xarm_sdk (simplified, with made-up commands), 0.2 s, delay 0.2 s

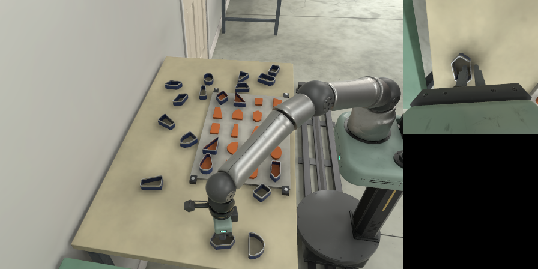R 522 508 24, 0 0 -100, 26 -96 0, 15. Base. Camera 441 1004 915, 17 -70 -69, -98 -19 -5
arm.set_servo_cartesian([521.9, 508.3, 24.1, 179.8, 0.2, 15.3])
arm.set_gripper_position(113)
base.move(0.0, 0.0, 0.0)

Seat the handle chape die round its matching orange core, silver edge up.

arm.set_servo_cartesian([521.9, 508.2, 24.3, 179.8, 0.1, 15.3])
arm.set_gripper_position(0)
